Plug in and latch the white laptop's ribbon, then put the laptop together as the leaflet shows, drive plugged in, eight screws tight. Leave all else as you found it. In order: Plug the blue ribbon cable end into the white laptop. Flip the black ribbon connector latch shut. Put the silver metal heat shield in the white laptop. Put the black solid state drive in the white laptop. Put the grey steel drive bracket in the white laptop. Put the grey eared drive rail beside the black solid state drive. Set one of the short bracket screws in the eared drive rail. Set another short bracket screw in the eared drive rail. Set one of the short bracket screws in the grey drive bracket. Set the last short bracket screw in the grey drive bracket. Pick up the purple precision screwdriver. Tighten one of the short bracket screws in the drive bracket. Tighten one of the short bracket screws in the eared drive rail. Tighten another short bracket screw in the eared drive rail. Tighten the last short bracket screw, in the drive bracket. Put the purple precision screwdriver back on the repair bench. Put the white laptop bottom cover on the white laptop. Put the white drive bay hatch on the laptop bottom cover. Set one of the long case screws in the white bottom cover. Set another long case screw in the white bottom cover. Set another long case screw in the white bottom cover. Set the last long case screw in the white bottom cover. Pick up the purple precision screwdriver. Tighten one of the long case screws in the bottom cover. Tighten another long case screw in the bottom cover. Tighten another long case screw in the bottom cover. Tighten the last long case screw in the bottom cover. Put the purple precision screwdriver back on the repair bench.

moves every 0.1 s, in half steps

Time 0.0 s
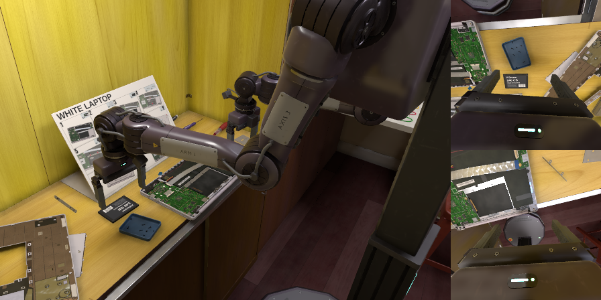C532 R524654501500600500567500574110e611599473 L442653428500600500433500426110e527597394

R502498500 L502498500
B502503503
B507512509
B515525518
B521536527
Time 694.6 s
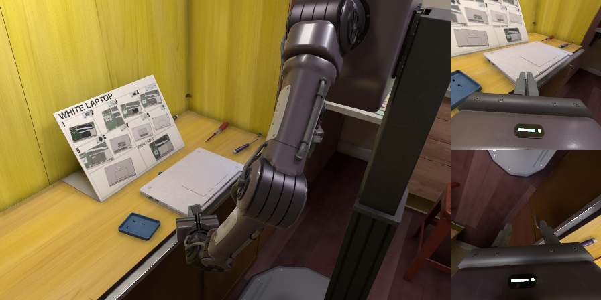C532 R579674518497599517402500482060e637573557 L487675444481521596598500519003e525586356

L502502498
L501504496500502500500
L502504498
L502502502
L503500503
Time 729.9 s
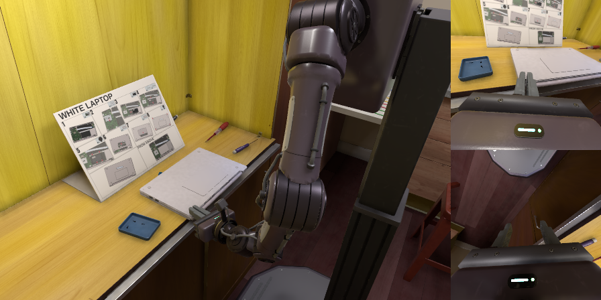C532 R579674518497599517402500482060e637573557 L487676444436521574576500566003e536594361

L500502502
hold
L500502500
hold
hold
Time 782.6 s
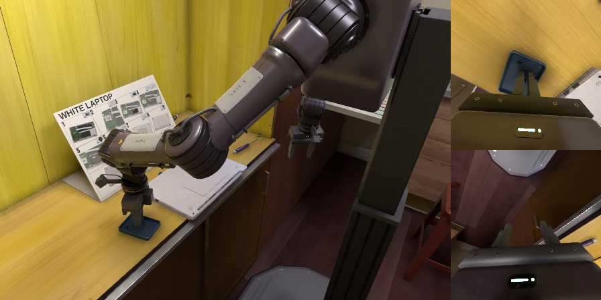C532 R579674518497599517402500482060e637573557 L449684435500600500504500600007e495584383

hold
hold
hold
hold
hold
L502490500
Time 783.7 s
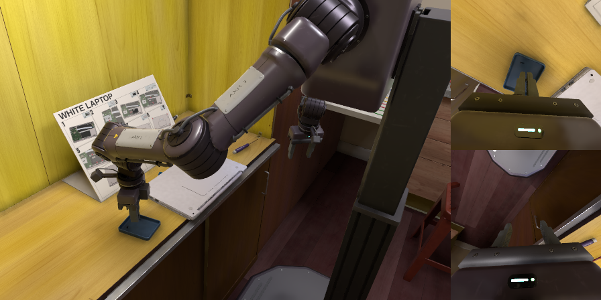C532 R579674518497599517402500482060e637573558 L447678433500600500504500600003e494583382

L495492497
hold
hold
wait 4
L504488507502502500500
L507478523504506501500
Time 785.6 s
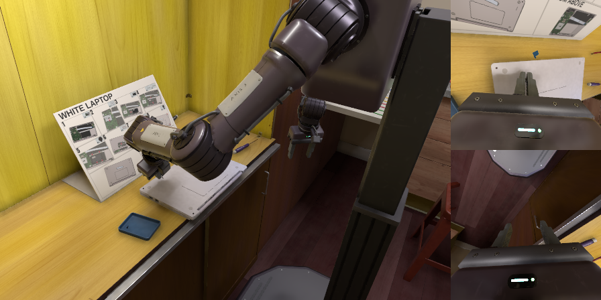C532 R579674518497599517402500482060e637573558 L458673482498586551566463566003e497587386

L521490588536536527500
L522492585535534531500
L523492589536532533500
L523492589534530534500
L522490593535526538500
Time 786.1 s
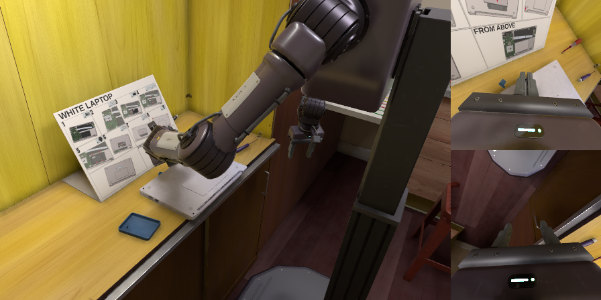C532 R579674518497599517402500482060e637573558 L464671507497563577591470528003e499591395

L525490597535524538500
L531494598532520536500
L536498591527516533500
L540510565522512526500
L543520538514508517500
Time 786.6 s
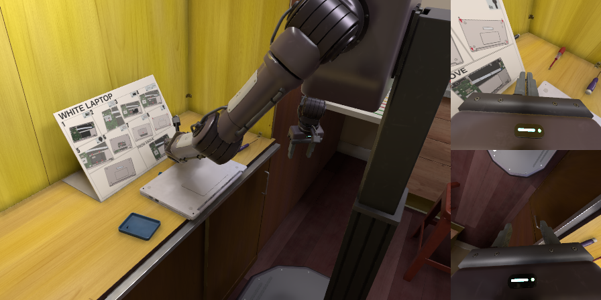C532 R579674518497599517402500482060e637573558 L472670532496539592600496505003e504596414

L536522515508502509500
L525516503503500503500
hold
L503502497
hold
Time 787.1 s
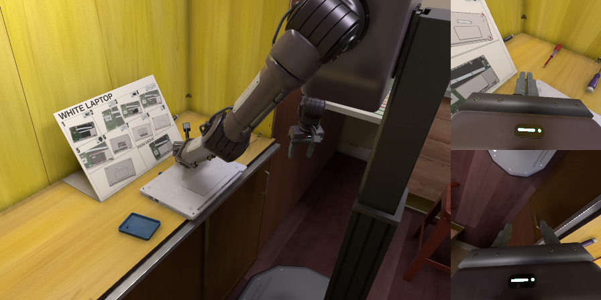C532 R579674518497599517402500482060e637573558 L478674534496535593600500504003e508598418

hold
hold
hold
L499496496
L499496494
hold
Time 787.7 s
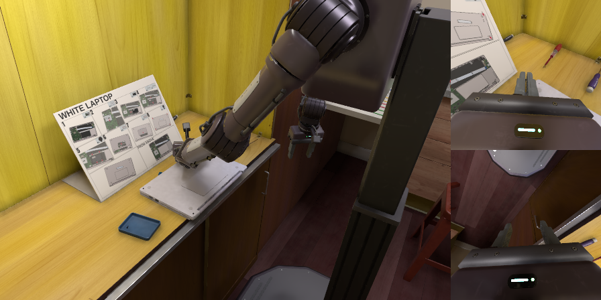C532 R579674518497599517402500482060e637573558 L478674534496536593600500504003e508598417

hold
hold
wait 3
L515500501
L530500506
L539502508
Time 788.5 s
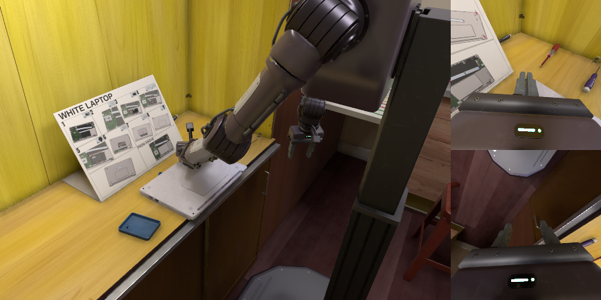C532 R579674518497599517402500482060e637573558 L482675535496536593600500504003e509598417

L539502508
L528504504
L513506501
L504506499
hold
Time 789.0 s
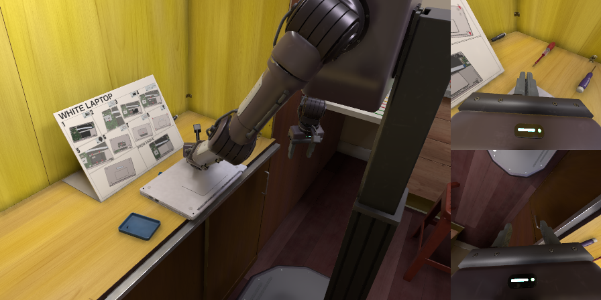C532 R579674518497599517402500482060e637573558 L487676536496536593600500504003e512600418

hold
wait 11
L501500496
hold
L502500498
hold
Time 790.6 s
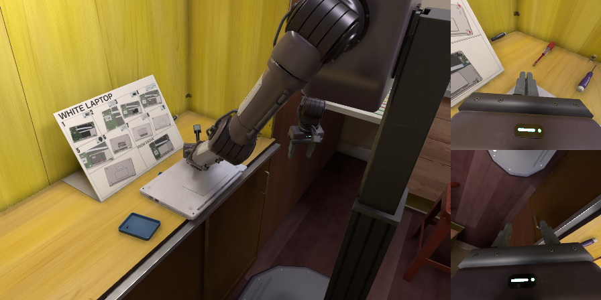C532 R579674518497599517402500482060e637573558 L487677536496536593600500504003e512600418

L500500498
hold
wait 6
L502500498
hold
L501500496
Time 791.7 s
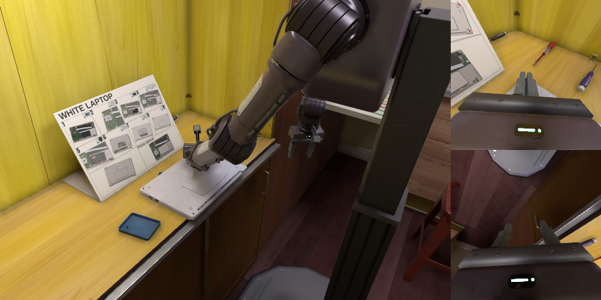C532 R579674518497599517402500482060e637573558 L486677536496536593600500504003e512600418

hold
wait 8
L501496496
hold
L501498496500500500509
hold
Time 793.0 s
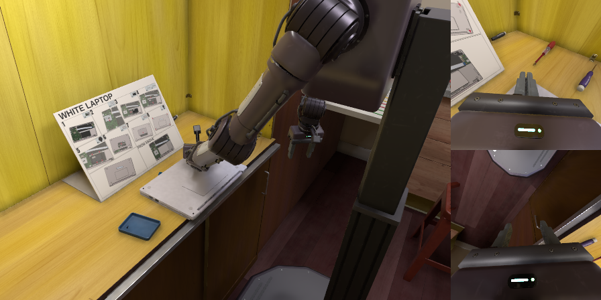C532 R579674518497599517402500482060e637573558 L486677535496536593600500504003e512600418

hold
hold
hold
hold
hold
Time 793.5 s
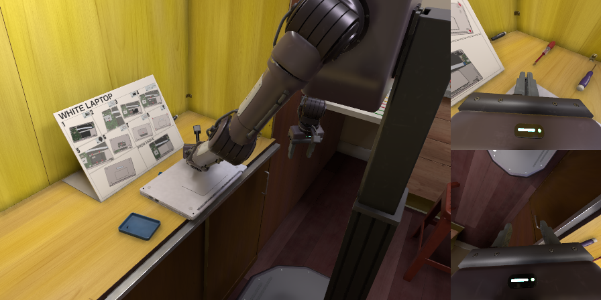C532 R579674518497599517402500482060e637573558 L487677535496536593600500504003e512600418

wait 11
L500500498
hold
L502500498500500500509
hold
L502498498502500500497
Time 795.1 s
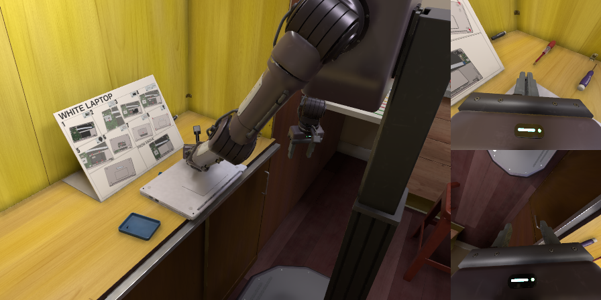C532 R579674518497599517402500482060e637573558 L486678535496536593600500504003e512600418

hold
L502498498500500500500
L502498498500500500509
L502498498500500500497
hold
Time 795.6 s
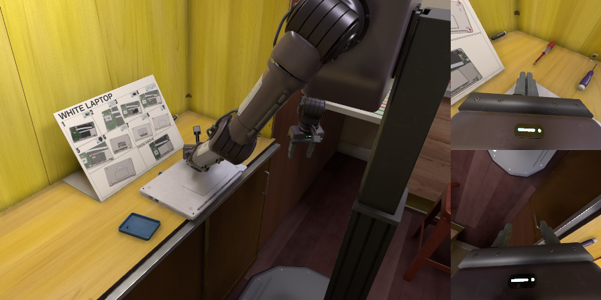C532 R579674518497599517402500482060e637573558 L486678535496535593600500504003e512600418

hold
L502498498500500500509
hold
hold
hold
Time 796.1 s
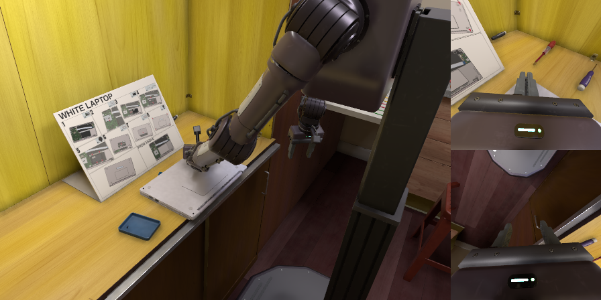C532 R579674518497599517402500482060e637573558 L486678535496536593600500504003e512600418

hold
hold
hold
L500500498
hold
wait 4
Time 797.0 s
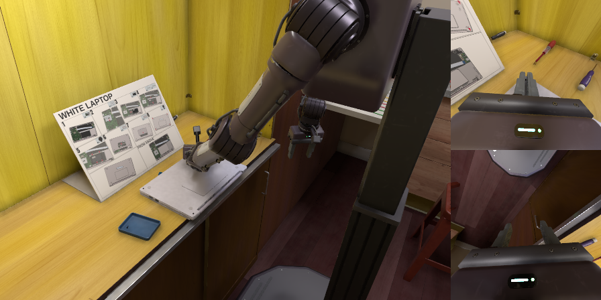C532 R579674518497599517402500482060e637573558 L486678535496536593600500504003e512600419

hold
L502498498500500500510
L502498498500500500505
hold
hold
hold
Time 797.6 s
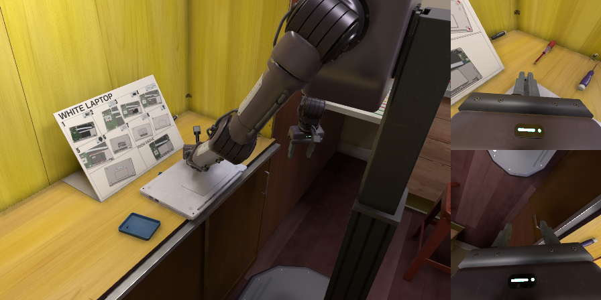C532 R579674518497599517402500482060e637573558 L486678535496536593600500504007e512600418

hold
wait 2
L500488490e503504485
L501476484
L498474482
L499480486
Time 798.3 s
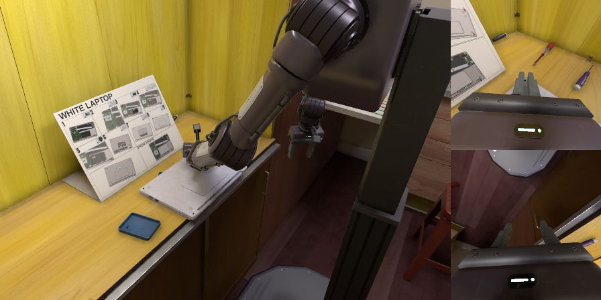C532 R579674518497599517402500482060e637573558 L487675533496536593600500504007e512600413

L498488492
hold
hold
hold
hold
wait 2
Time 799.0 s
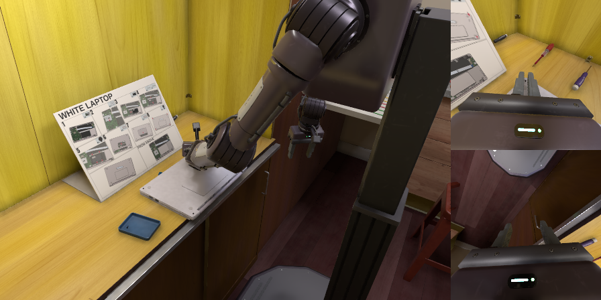C532 R579674518497599517402500482060e637573558 L486673532496536593600500504007e511600411

hold
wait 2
L498484492499498496500
L492472479498496490500
L479478449491490475500
L469490423483482459500
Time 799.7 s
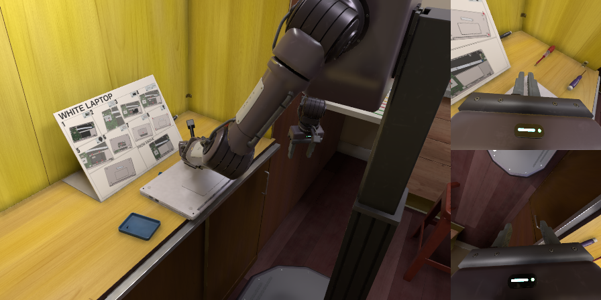C532 R579674518497599517402500482060e637573558 L483669525496542591599487511007e509600404

L460498406478474445500
L456504401475466438500
L456508399471458432500
L459508402469450431500
L459508404467444433500
